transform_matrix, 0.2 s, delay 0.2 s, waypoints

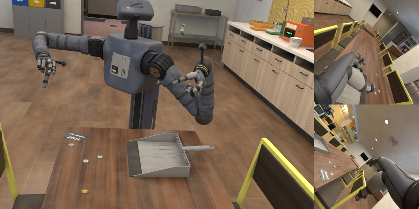R 507 -61 197, 53 59 -61, 12 66 74, 96, tips 15 -12 123, 24 105 124, 6 106 125, -10 40 66, -22 39 60. L 286 482 275, 88 -37 -29, -37 -93 8, 45, tips 15 -3 124, 16 -83 117, 6 -44 74, -10 -40 66, -22 -39 60. Camera 1246 1041 661, -76 -52 -39, -60 79 11
right matrix: -0.837 0.118 0.534 0.507 0.469 0.657 0.590 -0.061 -0.281 0.745 -0.606 0.197; gripper: 0.096; thumb: 0.015 -0.012 0.123; index: 0.024 0.105 0.124; middle: 0.006 0.106 0.125; ring: -0.010 0.040 0.066; little: -0.022 0.039 0.060
left matrix: 0.295 -0.365 0.883 0.286 -0.034 -0.928 -0.372 0.482 0.955 0.080 -0.286 0.275; gripper: 0.045; thumb: 0.015 -0.003 0.124; index: 0.016 -0.083 0.117; middle: 0.006 -0.044 0.074; ring: -0.010 -0.040 0.066; little: -0.022 -0.039 0.060

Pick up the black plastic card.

right matrix: -0.837 0.115 0.535 0.507 0.468 0.656 0.592 -0.061 -0.283 0.746 -0.603 0.197; index: 0.023 0.106 0.124; little: -0.021 0.039 0.060
left matrix: 0.323 -0.550 0.770 0.361 -0.054 -0.823 -0.565 0.433 0.945 0.141 -0.296 0.256; gripper: 0.033; thumb: 0.015 -0.009 0.116; index: 0.016 -0.080 0.109; ring: -0.010 -0.040 0.065; little: -0.021 -0.039 0.059
